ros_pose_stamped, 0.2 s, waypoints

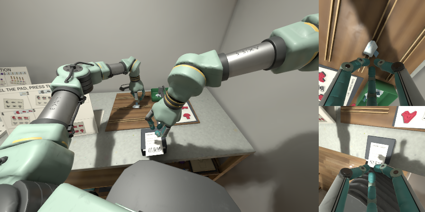R 335 103 200, -1 33 -94, 3 -94 -33, 12, tips 0 -14 147, 12 7 147, -12 7 147. L 620 329 72, 0 0 -100, 23 97 0, 12, tips 0 14 146, 12 -7 147, -12 -7 147. Base. Camera 107 25 536, 71 21 -67, 28 -96 0
right_pose: {position: {x: 0.3352, y: 0.1030, z: 0.2003}, orientation: {x: -0.986, y: -0.016, z: 0.004, w: 0.167}}
right_gripper: {position: 0.0117}
right_thumb: {thumb_x: 0.0000, thumb_y: -0.0141, thumb_z: 0.1468}
right_index: {index_x: 0.0120, index_y: 0.0071, index_z: 0.1466}
right_middle: {middle_x: -0.0117, middle_y: 0.0069, middle_z: 0.1470}
left_pose: {position: {x: 0.6200, y: 0.3286, z: 0.0716}, orientation: {x: 0.115, y: 0.993, z: 0.002, w: 0.000}}
left_gripper: {position: 0.0120}
left_thumb: {thumb_x: 0.0000, thumb_y: 0.0139, thumb_z: 0.1464}
left_index: {index_x: 0.0121, index_y: -0.0071, index_z: 0.1465}
left_middle: {middle_x: -0.0122, middle_y: -0.0071, middle_z: 0.1467}
base: {forward: 0.0000, left: 0.0000, turn_left: 0.000}

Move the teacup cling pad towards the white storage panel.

right_pose: {position: {x: 0.3352, y: 0.1027, z: 0.2003}, orientation: {x: -0.986, y: -0.015, z: 0.004, w: 0.167}}
right_gripper: {position: 0.0121}
right_thumb: {thumb_x: 0.0000, thumb_y: -0.0139, thumb_z: 0.1470}
right_index: {index_x: 0.0123, index_y: 0.0074, index_z: 0.1468}
right_middle: {middle_x: -0.0120, middle_y: 0.0072, middle_z: 0.1471}
left_pose: {position: {x: 0.6222, y: 0.3413, z: 0.0618}, orientation: {x: 0.115, y: 0.993, z: 0.002, w: 0.000}}
left_gripper: {position: 0.0121}
left_thumb: {thumb_x: 0.0000, thumb_y: 0.0138, thumb_z: 0.1464}
left_index: {index_x: 0.0120, index_y: -0.0068, index_z: 0.1470}
left_middle: {middle_x: -0.0125, middle_y: -0.0073, middle_z: 0.1469}
base: {forward: 0.0000, left: 0.0000, turn_left: 0.001}
